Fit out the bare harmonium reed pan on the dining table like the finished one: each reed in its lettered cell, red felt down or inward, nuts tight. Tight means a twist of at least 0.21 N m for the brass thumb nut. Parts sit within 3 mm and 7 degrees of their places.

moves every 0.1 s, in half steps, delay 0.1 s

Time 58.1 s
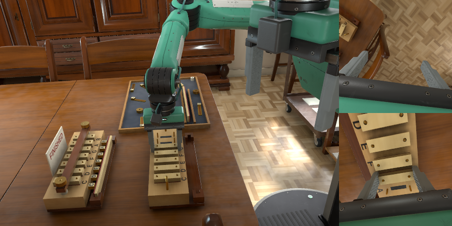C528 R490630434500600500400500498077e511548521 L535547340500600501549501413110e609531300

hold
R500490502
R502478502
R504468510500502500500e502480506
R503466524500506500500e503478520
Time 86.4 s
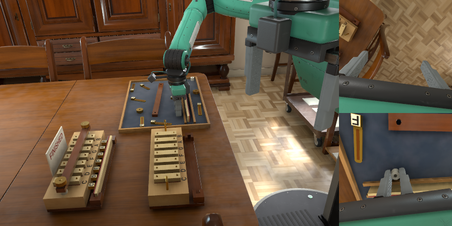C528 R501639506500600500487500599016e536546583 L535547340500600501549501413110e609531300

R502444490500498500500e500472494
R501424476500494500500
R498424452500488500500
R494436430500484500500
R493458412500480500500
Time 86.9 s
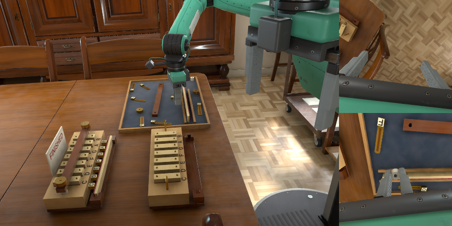C528 R500622496500600500479500598016e533538578 L535547341500600501549501413110e609531300

R493474402500476500500e449478416
R493486400500476500500
R493490400500476500500
R493494400498476500500
R493492400498476500500
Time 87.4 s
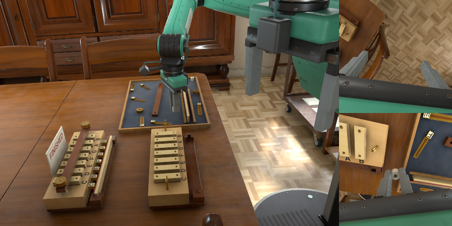C528 R498618471501600501460499592016e523535559 L535547340500600501549501413110e609531300

R493492400500476500500
R491492400500476502500e473502401
R493494398498476502500e479504403
R493492400498476500500e483510403
R493492400498474500500e487514400
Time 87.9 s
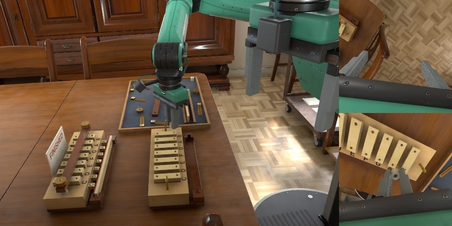C528 R495616440501600501438500579016e514536527 L535547340500600501549501413110e609531300

R491492400498476502500
R493494402500476502500
R493492402500476502500
R491492400498476500500
R491494402498476500500
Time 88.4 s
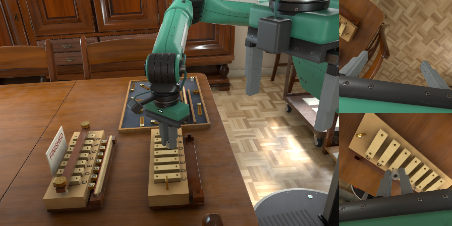C528 R492614412501600501422500562016e514540500 L535547340500600501549501413110e609531300

R493496410498478502500
R494500424500480502500
R496504448500486502500
R497506468498492502500
R498506486
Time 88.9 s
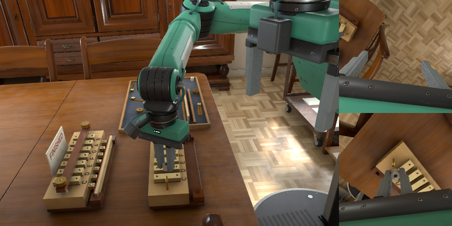C528 R490615393500600501413500549016e519545481 L535548340500600501549501413110e609531300

R500506496500498500500
hold
hold
hold
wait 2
R502498502
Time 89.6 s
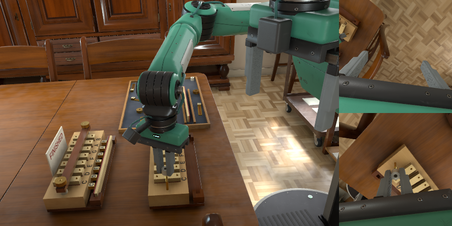C528 R490616392500600501412500548016e519546480 L535547340500600501549501413110e609531300

hold
R504498504
hold
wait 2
R502506502498500500500
R502516502498500502500
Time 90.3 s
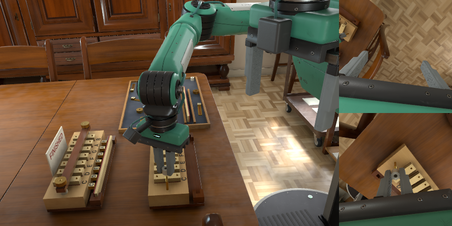C528 R490616393500600501412500548016e519546480 L535547340500600501549501413110e609531300

R502526502
R502530502
R502534502
R502532502
R502526502
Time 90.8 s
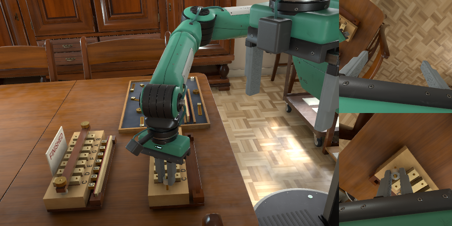C528 R490625393500600500412499548016e519551480 L535548340500600501549501413110e609531300

R502522502
R502514502
R502508502
hold
hold
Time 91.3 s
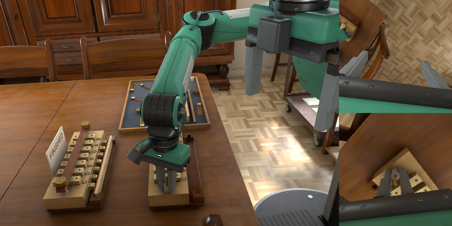C528 R490629393499600500412499548016e519553479 L535547340500600501549501413110e609531300

hold
R502500502500500500510
R502500502500500500508
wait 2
R502490502
R502476502
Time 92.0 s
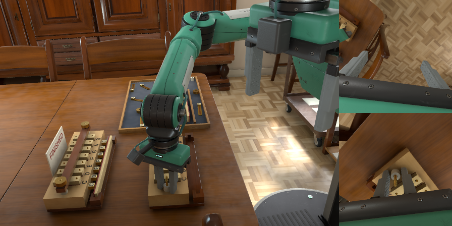C528 R490629392500600500412499548024e519553479 L535548340500600501549501413110e609531300

R504460508
R503442516
R507438538
R512444566
R515462593e479462589
